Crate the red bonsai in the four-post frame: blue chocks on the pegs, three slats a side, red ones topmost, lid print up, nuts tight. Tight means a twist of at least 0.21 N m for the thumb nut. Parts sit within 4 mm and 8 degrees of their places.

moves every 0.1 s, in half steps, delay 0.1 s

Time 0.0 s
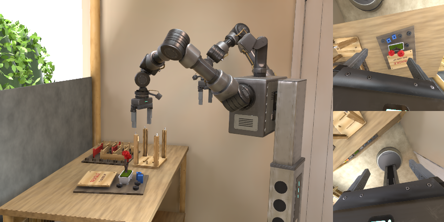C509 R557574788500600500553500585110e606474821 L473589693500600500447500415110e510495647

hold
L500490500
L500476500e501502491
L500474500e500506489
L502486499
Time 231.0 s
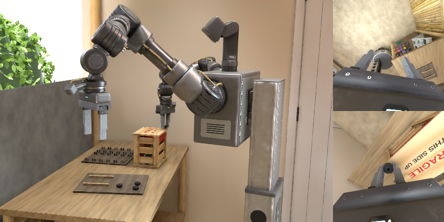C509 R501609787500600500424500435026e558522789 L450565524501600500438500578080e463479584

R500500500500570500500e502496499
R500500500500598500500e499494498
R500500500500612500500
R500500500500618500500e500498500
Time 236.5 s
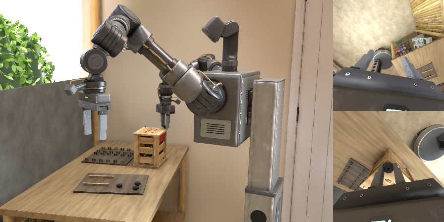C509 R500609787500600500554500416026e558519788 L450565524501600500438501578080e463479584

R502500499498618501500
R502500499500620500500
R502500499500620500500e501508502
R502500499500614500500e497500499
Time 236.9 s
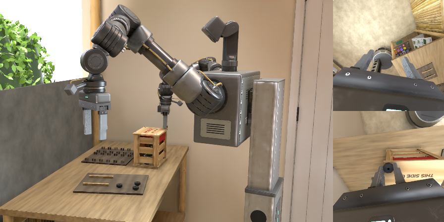C509 R501609787499600500474500404026e559523789 L450565524501600500438501578080e463479584

R502500499500588500500e497492497
R501500497500558500500
R501500497500542500500
R501500497500540500500
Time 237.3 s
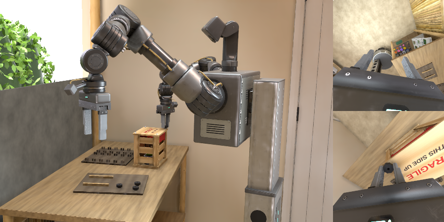C509 R501609787499600501434500425026e559522789 L450565524501600500438501578080e463479584

R500500500500540500500
R500500500500544500500
R500500500500570500500e497494497
R500500500500598500500e496486495
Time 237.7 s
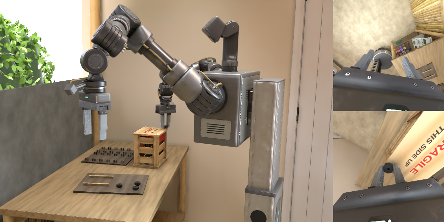C509 R501609787500600501410500456026e559522789 L450565524501600500438501578080e463480584

R499500498500614500500
R499500498500612500500
R499500498498586501500e500500500
R499500498498560501500
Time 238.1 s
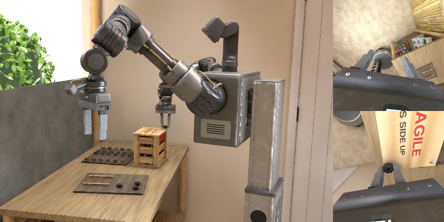C509 R501609787500600500404500527026e559522789 L450565524501600500438501578080e463480584

R499500498500542500500e497492497
R499500498500540500500
R499500498500540500500
R499500498500544500500
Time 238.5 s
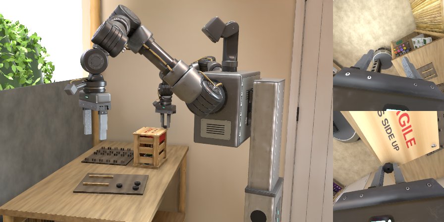C509 R501609787500600501416500554026e559522788 L450565524501600500438501578080e463480584

R499498498500570500500
R497498499500598500500e497498499
R497498499498614501500e499492498
R497498499498616501500
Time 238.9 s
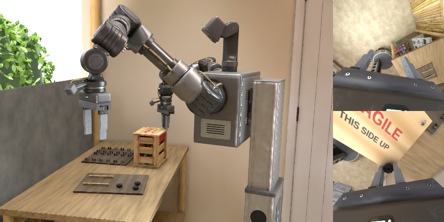C509 R501609787500600500453500588026e559522789 L450565524501600500438501578080e463480584

R499498498500618500500e500500500
R500498500500620500500e502494499
R498498501500620500500
R498498501500610500500
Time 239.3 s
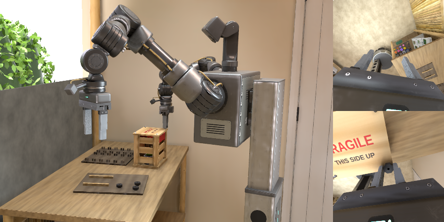C509 R501609787501600500533500595026e558522788 L450565524501600500438501578080e463480584

R500498500500574500500
hold
hold
hold
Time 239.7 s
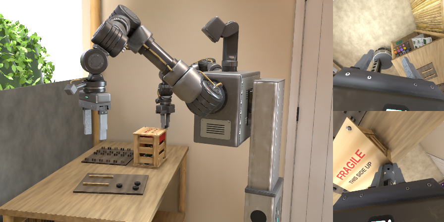C509 R501609787501600500569500572026e559524789 L450565524501600500438501578080e463480584

R499498498500454500512e499492498
R499498498500408500500
R499498498500382500500e500480496
R500498500500382500500
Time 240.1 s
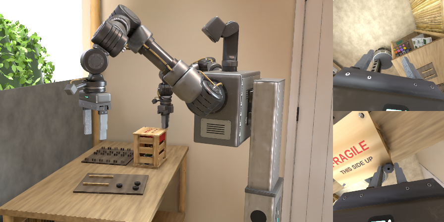C509 R501609787500600500525500597038e558522788 L450565524501600500438501578080e463479584

R502500499500382500500
R500500500500382500500e498482494
R503500501500382500500
R500500500500382500500
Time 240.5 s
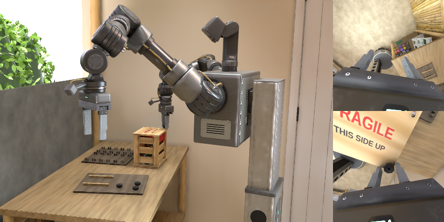C509 R501609787500600500446500584038e558518787 L450565524501600500438501578080e463480584

R500500500500382500500
R500500500500382500500e500500500
R500500500500382500500
R500500500500382500500
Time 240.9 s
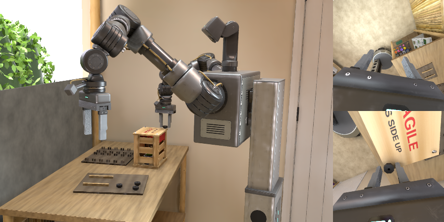C509 R501609787500600500401500517038e558517787 L450565524501600500438501578080e463480584

R500500500500382500500e503502501
R500498500500382500500
R500500500500382500500e503506503
R500500500500382500500
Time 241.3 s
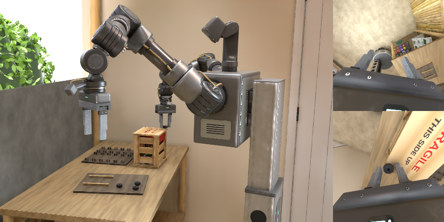C509 R501609787500600500421500439038e558517787 L450565524501600500438500578080e463480584

R502500499500382500500
R500500500500382500500e503502501
R500498500500380500500
R500500500500382500500
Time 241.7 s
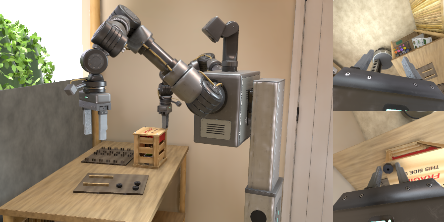C509 R501609787500600500492500400038e558518787 L450565524501600500438501578080e463480584

R500500500500382500500e503502501
R500500500500382500500
R500500500500382500500
R500500500500396500462e501502502
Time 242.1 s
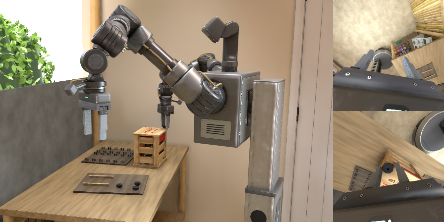C509 R501609787500600500560500420038e558518787 L450565524501600500438501578080e463480584

R500498500498472501500
R500500500500558500500
R502500499500608500500
R502500499500618500500
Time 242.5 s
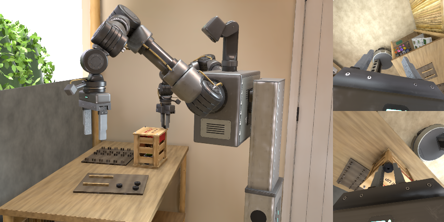C509 R500609787500600500554500416026e558520788 L450565524501600500438501578080e462479584

R502500499500620500500
R502500499500620500500
R502500499500618500500e500502500
R502500499500618500500e499494498
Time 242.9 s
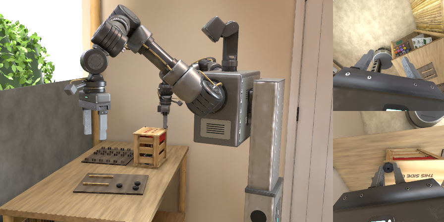C509 R501609788500600500474500404026e559522789 L450565524501600500438501578080e463479584

R501500497500618500500
R501500497500620500500e500500500
R499500498498620501500e499494498
R499500498500620500500
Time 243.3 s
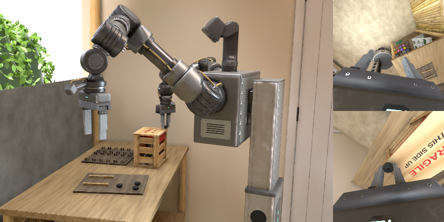C509 R501609788500600501417500445026e559522789 L450565524501600500438501578080e463479584

R499500498500620500500e503502501
R499500498500618500500e502494499
R497500499500618500500
R497500499501618502500
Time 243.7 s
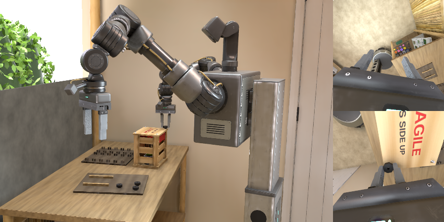C509 R501609787501600500406500534026e558522788 L450565524501600500438500578080e463479584

R497500499501620502500e503502501
R497500499501620502500e499494498
R497500499501620502500
R498500501500618500500e500500500
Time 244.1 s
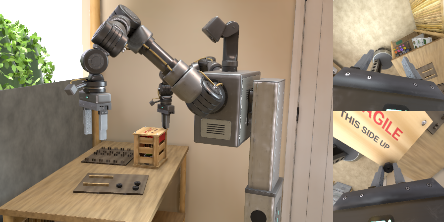C509 R501609787501600500453500588026e559522788 L450565524501600500438500578080e463480584

R498500501500618500500e499494498
R496500501500618500500
R498500501500620500500
R498500501500612500500e500498500
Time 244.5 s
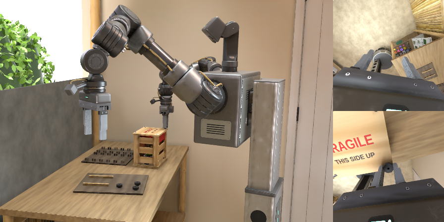C509 R501609787500600499532500595026e559522788 L450565524501600500438500578080e463480584

R498500501502574499500
R498500501502530499500
hold
hold
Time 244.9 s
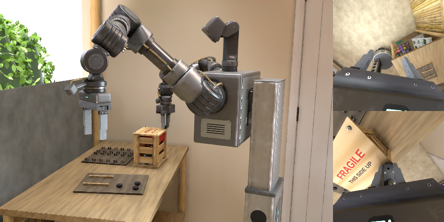C509 R501609787500600499569500572026e559522789 L450565524501600500438500578080e463479584

R500500500500458500512
R500500500500416500500e496486495
R500500500500392500500
R500498500500390500500
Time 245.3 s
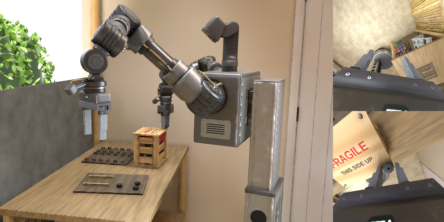C509 R501609787500600500530500595038e558520788 L450565524501600500438501578080e463480584

R500498500500390500500e498482494
R500500500500390500500
R500500500500392500500
R500500500500392500500e503502501
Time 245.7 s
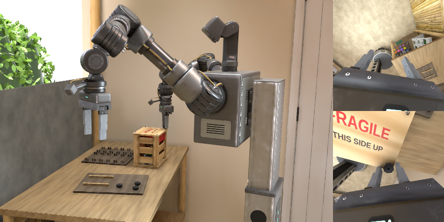C509 R501609787500600500464500593038e557518787 L450565524501600500438500578080e463480584

R500500500501392502500
R502500499500392500500
R502500499500392500500e503500501
R500498500500392500500
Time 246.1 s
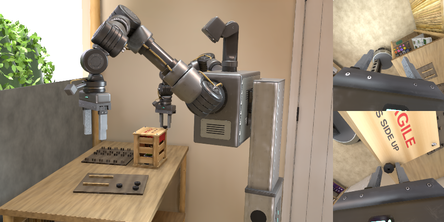C509 R501609787500600500406500534038e558517787 L450565524501600500438501578080e463480584

R500500500500392500500
R500500500500390500500e500500500
R500500500500390500500
R500500500501392502500
